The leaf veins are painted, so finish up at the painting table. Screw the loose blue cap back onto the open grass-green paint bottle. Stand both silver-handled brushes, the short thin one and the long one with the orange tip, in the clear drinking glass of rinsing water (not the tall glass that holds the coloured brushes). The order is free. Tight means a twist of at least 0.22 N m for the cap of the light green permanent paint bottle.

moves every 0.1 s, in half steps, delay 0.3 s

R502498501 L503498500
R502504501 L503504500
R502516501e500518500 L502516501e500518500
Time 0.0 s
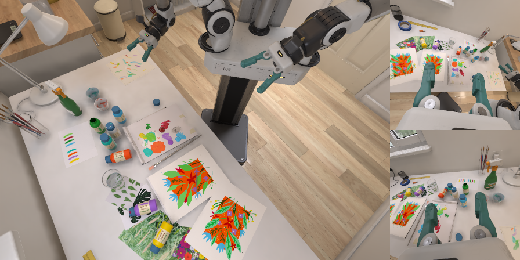C563 R444645411440535428422495563072e480554417 L540598340423557472457486589072e651553385

R503534500e500536500 L502536501e500536500
R501550498e498550499 L502550501e500548500
R501554498e492556501 L503556500e497546500
R500552500e493554499 L503552500e497544500
R503548500e497548500 L502548501e498546499
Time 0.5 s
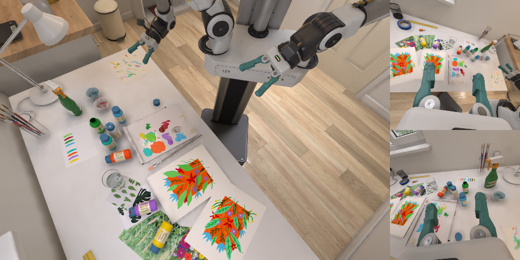C563 R444650411440535428422495563072e480558417 L540602340423557472457486589072e651555385

R503542500e503544500 L502542501e500546500
R503540500e506542499 L502540501e500548500
R502528501e514532498 L503530500e503546500
Re510516500
hold
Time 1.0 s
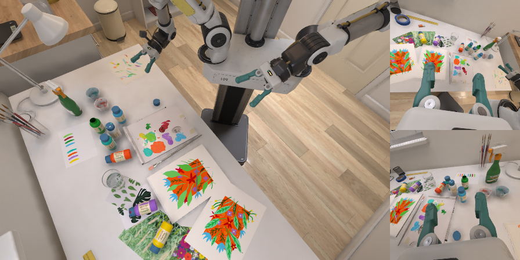C563 R444662411440535428422495563072e479570418 L540615340423557472457486589072e651567385

hold
hold
hold
R501500498
R493504492502502497500
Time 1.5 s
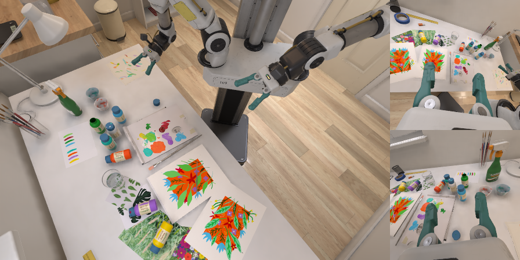C563 R444665411440535428422495563072e480574417 L540618340423557472457486589072e651572385

R484508482505502494500
R467514468510504488500
R454522455514506483500
R437528442519510477500
R427534431522512472500
R419534425525514472500
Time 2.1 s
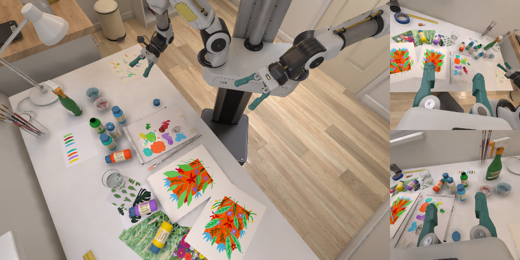C563 R441666408441540430423497564072e481573415 L540618340423557472457486589072e651572385

R418536424525514472500
R419536425527516473500
R418538427528516471500
R421542429528516471500
R421544432527516473500
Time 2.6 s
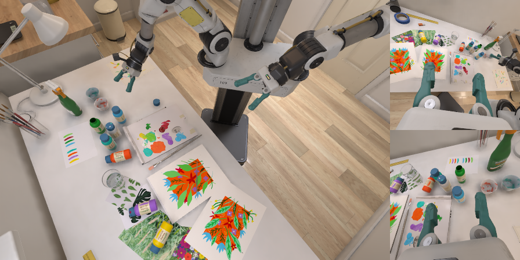C563 R420676390448566445429502570072e483575400 L540618340423557472457486589072e651572385

R431542445522516479500
R441538455521514483500
R460530470514510488500
R477518481511506493500
R489508494
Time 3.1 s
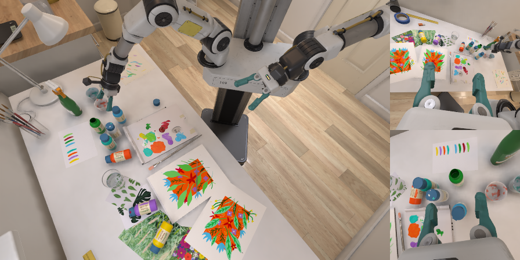C563 R403686375459584465438502578072e478585392 L540618340423557472457486589072e651572385

R496502499
R499500502500500500500
L502498501
hold
hold
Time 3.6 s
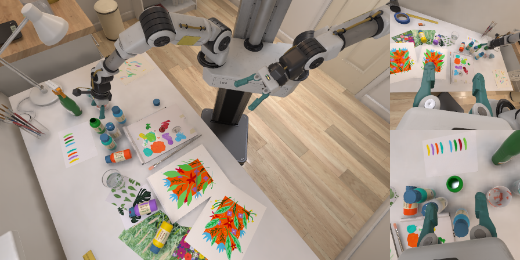C563 R397691371463589473442500581072e476594384 L540618340423557472457486589072e651572385

hold
R503496502
hold
R503496502
R505494504
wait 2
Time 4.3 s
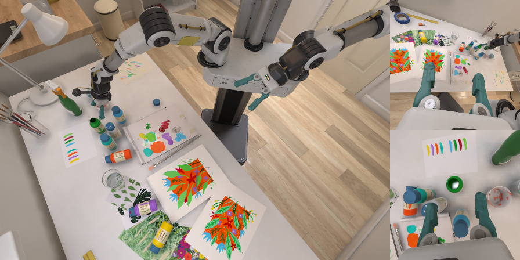C563 R397691371463589473442500581072e476594384 L540618340423557472457486589072e651572385

hold
R497508498501498498500
R491522493502496497495
R478542485505494494500
R472558480506492492493
R472568480508490493500
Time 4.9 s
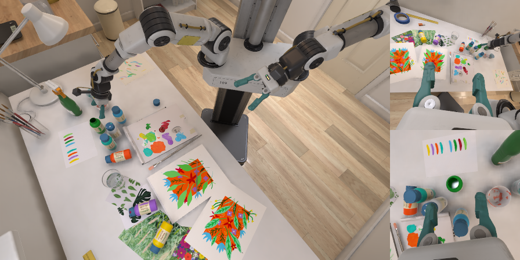C563 R397691371463589473441500581072e476594384 L540618340423557472457486589072e651572385

R474566482505492497497
R480558484502494497500
R487548487
R492532494
R495518496
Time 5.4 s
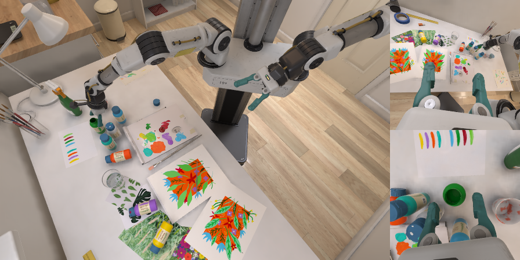C563 R390705366471593476436500577063e470612381 L540618340423557472457486589072e651572385

hold
hold
hold
R502498501
hold
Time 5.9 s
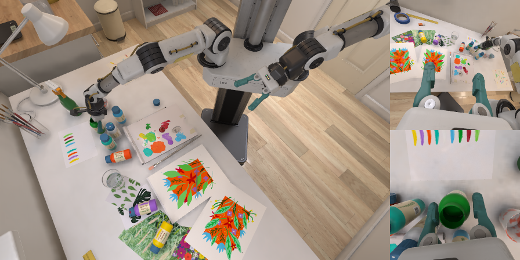C563 R388713364472593476435500576063e468621383 L540618340423557472457486589072e651572385

R502498501500500500479
hold
hold
hold
hold
hold
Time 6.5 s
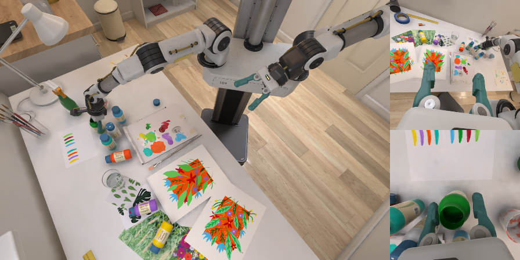C563 R388713364472593476435500576050e468622383 L540618340423557472457486589072e651572385

R502496501500500500492
hold
hold
hold
R502488501
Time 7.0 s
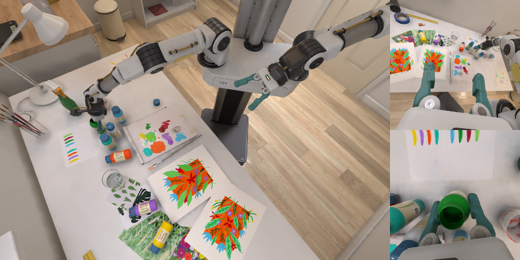C563 R388713364472593476435500576048e468622383 L540618340423557472457486589072e651572385

R503476502
R502458507
R504446514
R503438531
R504442549
R508456573
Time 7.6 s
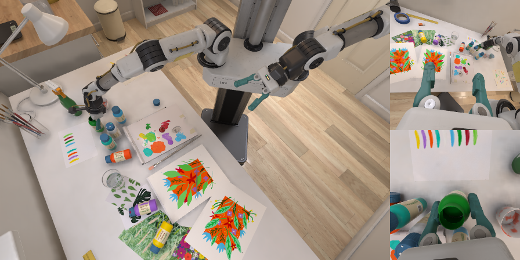C563 R388708365472593476435500576048e468619382 L540618340423557472457486589072e651572385

R517470588e493448538
R528486597500502500500e496450540
R540496594500504500500e497454539
R554504592500508500500
R562508586501510498500
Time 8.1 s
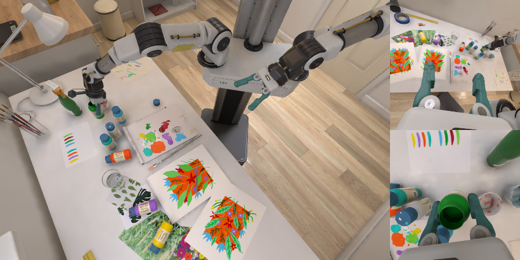C563 R390698379471593476435500576048e469606386 L540618340423557472457486589072e651572385

R568516578501512498500
R572522570501512498500
R572530557500514500500
R569534548500514500500
R558538536500512500500
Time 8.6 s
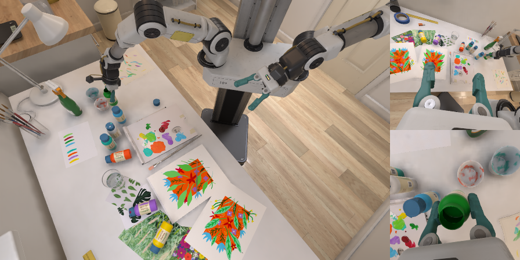C563 R403701399469593478441500581048e469595395 L540618340423557472457486589072e651573385

R547540528501508498500
R530536517
R517528508
R507516503
R503506500
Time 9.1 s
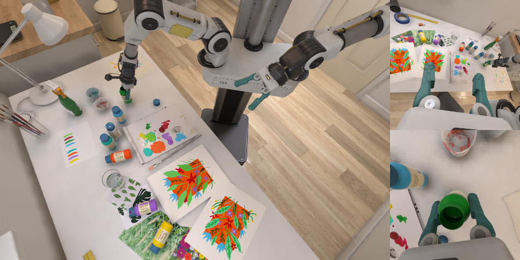C563 R417710409468593482449499586048e468593401 L540618340423557472457486589072e651573385

hold
R503500500499500502517
R502498501
hold
hold
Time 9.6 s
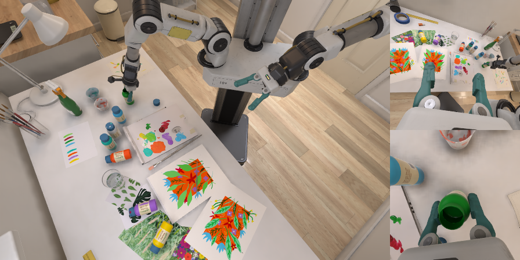C563 R418713409468593482449499586048e467596401 L540618340423557472457486589072e651573385

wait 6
R501498498
hold
hold
R502498501
hold
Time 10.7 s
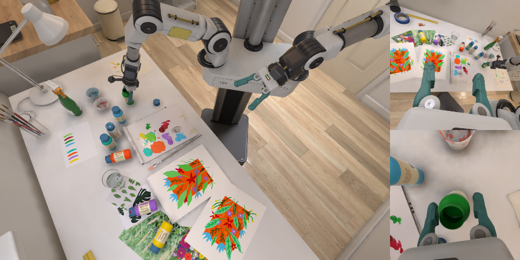C563 R418713409468593481449499586065e467596401 L540618340423557472457486589072e651573385

hold
R509492505
R520484511500500500503
R535472520e514468514
R550462527500500497500
R565460524503502493500
R578466514507502485500
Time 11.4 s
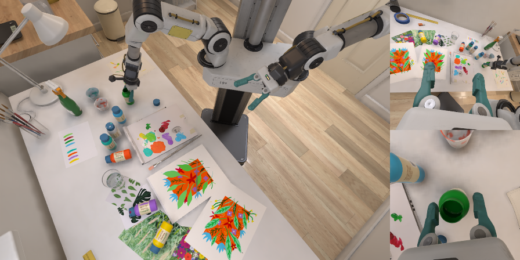C563 R420712410468593481449499586065e467594401 L540618340423557472457486589072e651573385

R589478497512504476500
R599486485515504468500
R601492476518504465500
R597494475519504467500
R575494480517504473500
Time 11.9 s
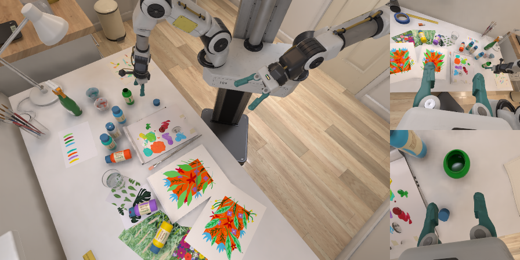C563 R437704413478597487451501587068e474583403 L540618340423557472457486589072e651573385

R551496487512504482500
R527498496507502488500
R514500498
hold
hold
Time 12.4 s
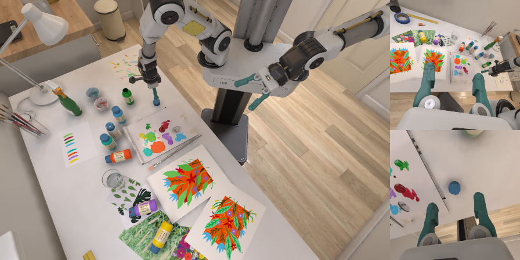C563 R455703408498600499454500589068e483580391 L540618340423557472457486589072e651573385

hold
R502516501500496500496
R502536501500492500490
R502564501500486500500
R502578501500484500488
R502580501499488502500
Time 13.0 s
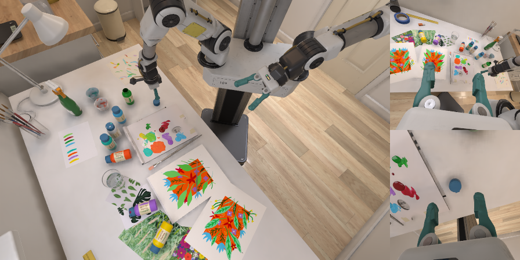C563 R456704408500600500453500588068e483581389 L540618340423557472457486589072e651573385

R503566500e448548543
R502542501e465532534
R502522501e481518521
R502508501
hold
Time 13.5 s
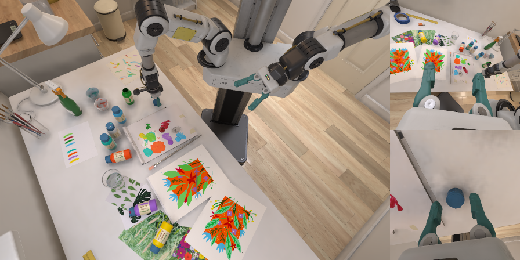C563 R456723408501600500445500583053e469595397 L540618340423557472457486589072e651573385

R500498500
hold
R502498501500500500460
R502498501500500500460
R502498501500500500460
hold
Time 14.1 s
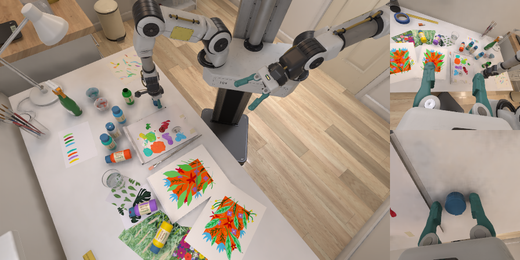C563 R456725408500600500445500583053e468596398 L540618340423557472457486589072e651573385

R502498501500500500465
hold
hold
hold
hold
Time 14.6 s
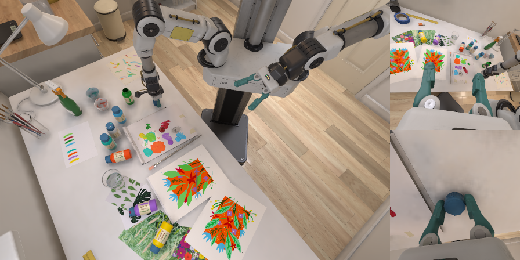C563 R456725408500600500445500583034e468596398 L540618340423557472457486589072e651573385

hold
R500482500502496501500
R500464500502492501500
R500436500500484500500
R499416502500476500500
R489400501500460500500
R476398501501446498500
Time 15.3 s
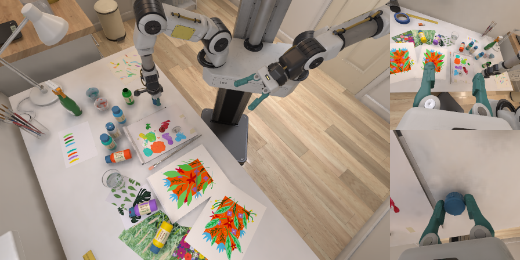C563 R456719408500600500440500580034e471591396 L540618340423557472457486589072e651573385

R459404503501432498500
R442412505501422498500
R424430506501414498500
R408450506501412498500
R398476508500414500500
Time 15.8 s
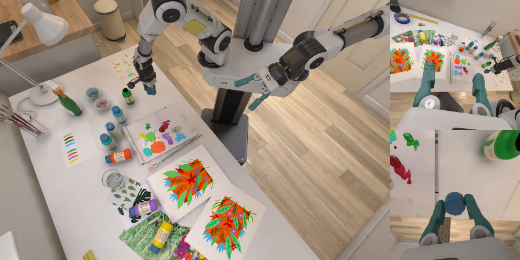C563 R450697408499600500414500551034e485579391 L540618340423557472457486589072e651573385

R396496509500416500500
R410514507499426502500
R430522508499442502500e455546508
R459522506499464502500
R482516503500482503500
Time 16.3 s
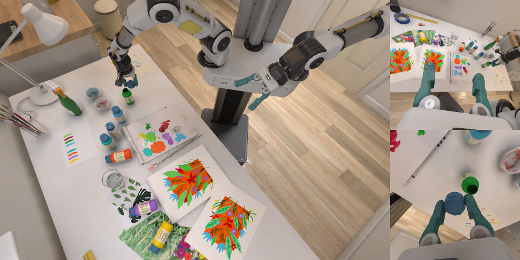C563 R427690410501600501402501482034e481581394 L540618340423557472457486589072e651573385

R496508502
hold
hold
hold
hold
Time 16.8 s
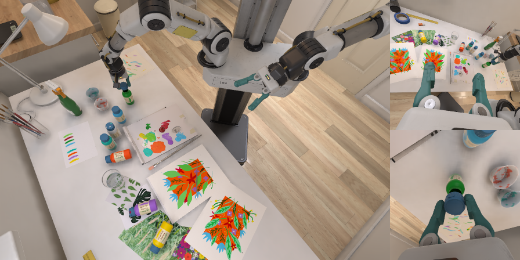C563 R419694411500600500408500460034e474588395 L540618340423557472457486589072e651573385

hold
R501500498
R501504498
R498508499
R500510500
R502510501
R504510501
R502510501
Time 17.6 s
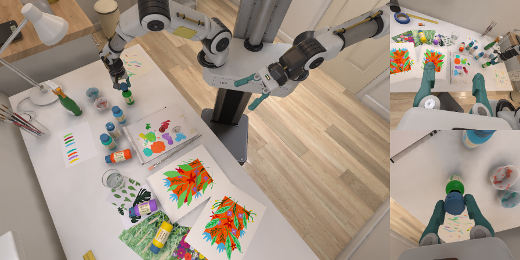C563 R419695410500600500408500460034e473589395 L540618340423557472457486589072e651573385

R502510501
R502510501
R503510500
R503508500
R502506501
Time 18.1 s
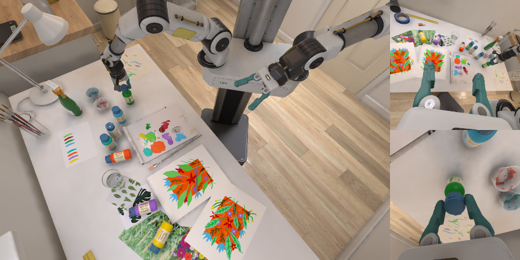C563 R419698410500600500408500460034e472591395 L540618340423557472457486589072e651573385

R502506501
R502506501
R502504501
hold
R502498501
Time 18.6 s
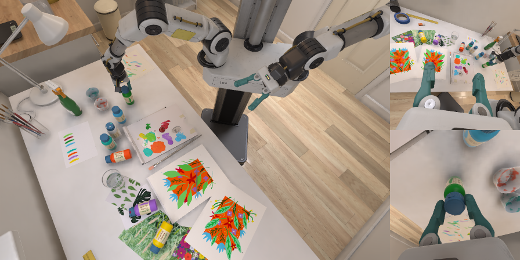C563 R419701410500600500408500460034e471592395 L540618340423557472457486589072e651573385

hold
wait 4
R502500501500516500500
R502502501500560500500
R504506501500600500500
R504508501500622500500
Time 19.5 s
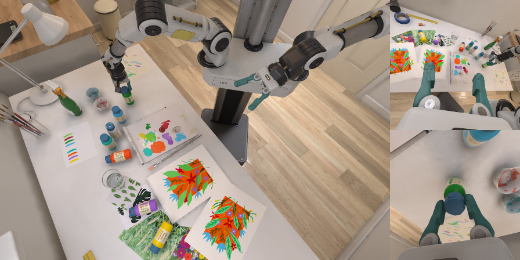C563 R419701410500600500408500461034e471593395 L540618340423557472457486589072e651573385

R503508500500626500500
R503508500500626500500
R502510501500624500500
R502510501500626500500
R502508501500626500500
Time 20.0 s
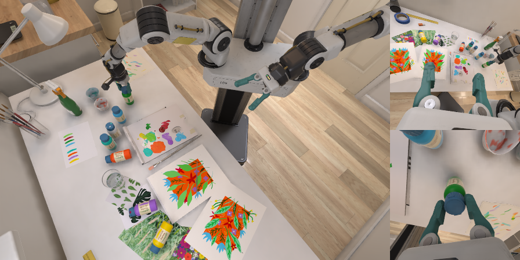C563 R419702410500600500410500544034e472596389 L541618340423557472457486589072e651573385

R502510501502626501500
R500510503500626500500
R500510503500628500500
R502510501501626498500
R502510501501626498500
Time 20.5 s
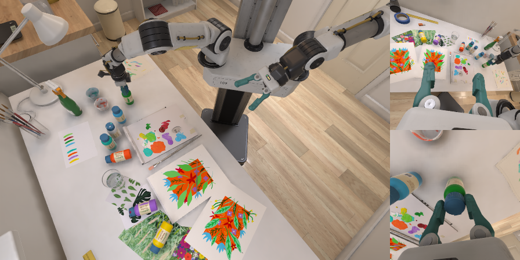C563 R419702410499600500493500600034e474601382 L541618340423557472457486589072e651573385

R503510502501626498500
R503510502500624500500
R503510502500626500500
R503510502498626499500
R503510502498626499500
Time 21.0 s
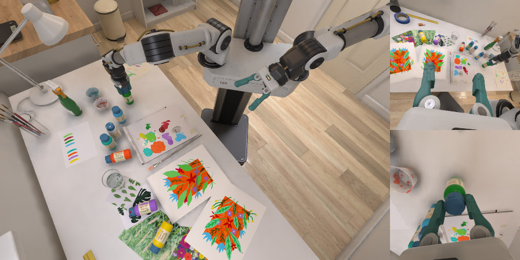C563 R419702410500600500583500556034e475606377 L540618340423557472457486589072e651573385

R503510502498626499500
R504510501500626497500
R504510501500626497500
R504510501500626497500
R503510500498628499500
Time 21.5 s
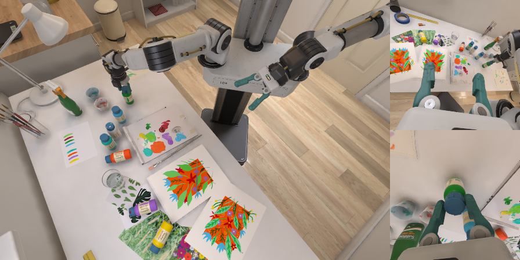C563 R418702410499600500590501457034e476611374 L540618340423557472457486589072e651573385

R503510500500628500500
R504510498500626500500
R504510498498608499500
R504510498497566500500
hold
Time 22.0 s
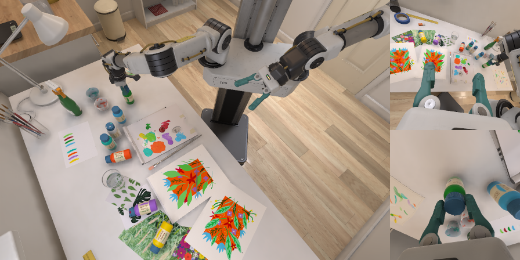C563 R419702411500600501507501400034e477615372 L541618340423557472457486589072e651573385

R502510497
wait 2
R502504497498500499500
R502494497498498499500
R507474495498484499500
R511450493500464500500
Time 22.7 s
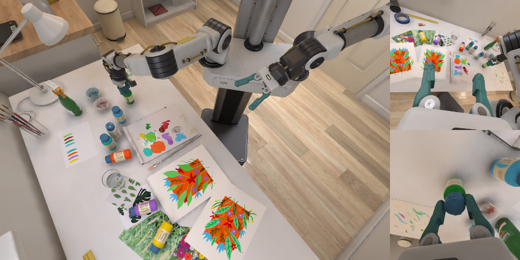C563 R419702411500600501469500405034e478616371 L541618340423557472457486589072e651573385

R522432485500434500500
R533428478500408500500
R543432468500388500500 L498512506498502503500
R547440461501382498500 L486528512498502506500
R553452450501378498500 L467558522494506511500
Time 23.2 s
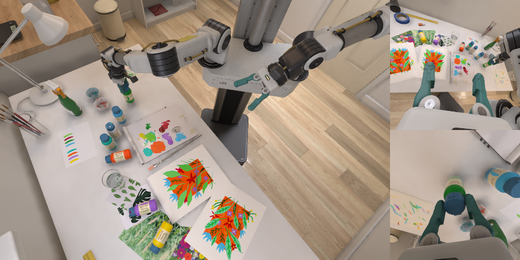C563 R420695409500600500490500400034e481611370 L540618340423557472457486589072e651573385

R555464444501380498500 L454582532492508517500
R551476449500396497500 L454586535491508518500
R540486460500422497500e540464501 L465570528492506514500
R531490468498440499500 L471556523493504512500
R528490471500446500500 L475548521493504512500e404486492
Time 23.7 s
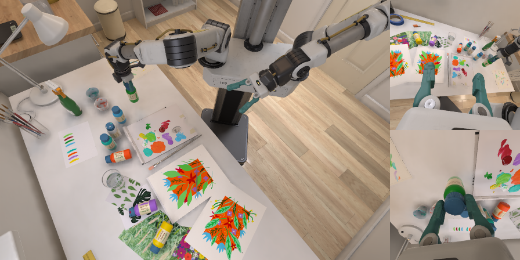C563 R432682398499600500576501436034e495596365 L534628343418551473461486591072e642567384

R532488467500440500500 L473548522492506514500e433510446
R540486460500426500500 L464562525490506515500e463550380
R546484452500414500500 L458584527489506517500e459584347
R547484451500412500500 L458592530490504515500e444604355
R545486454501418498500 L459586532490506512500e438606386
